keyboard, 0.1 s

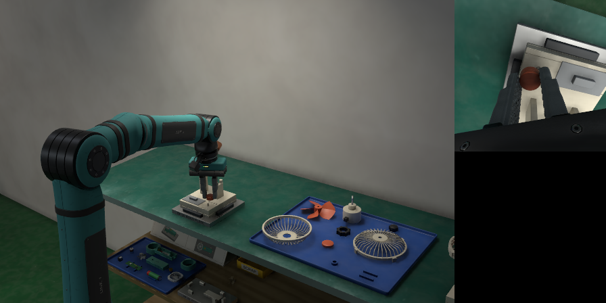R -94 770 1533, 0 100 -1, -98 0 20, 23. Camera 863, -2 38 93, 100 5 0

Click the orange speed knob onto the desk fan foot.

> f1 w1 x23
